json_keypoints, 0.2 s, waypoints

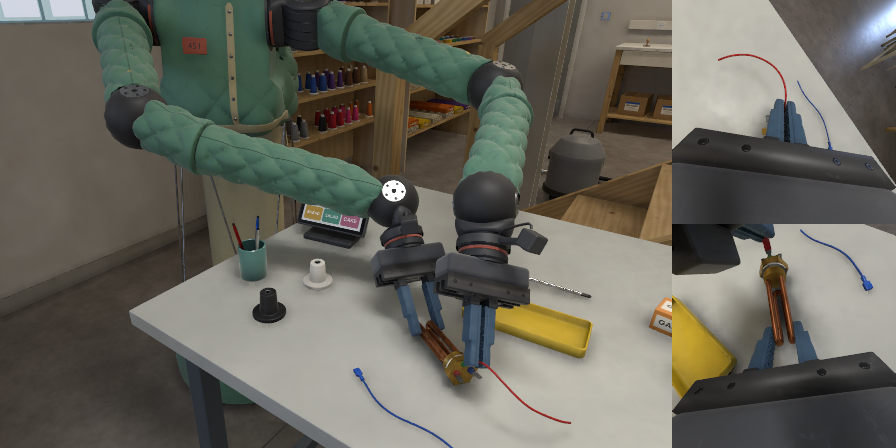R 882 453 817, 72 20 -67, 27 -96 0, 27. L 1004 488 861, 70 -17 -70, 2 -97 25, 4. Camera 1452 306 1253, -90 2 -43, 2 100 1
{"right": {"points": [795.7, 429.3, 897.3, 875.7, 475.5, 817.2, 888.1, 430.3, 817.2]}, "left": {"points": [920.0, 508.2, 944.7, 1004.1, 476.9, 864.2, 1003.8, 499.9, 858.3]}}

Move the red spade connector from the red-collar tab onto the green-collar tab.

{"right": {"points": [796.1, 429.7, 896.0, 880.0, 462.9, 816.4, 885.4, 443.6, 816.4]}, "left": {"points": [921.2, 508.6, 945.6, 1006.0, 478.9, 865.4, 1005.8, 498.3, 860.5]}}
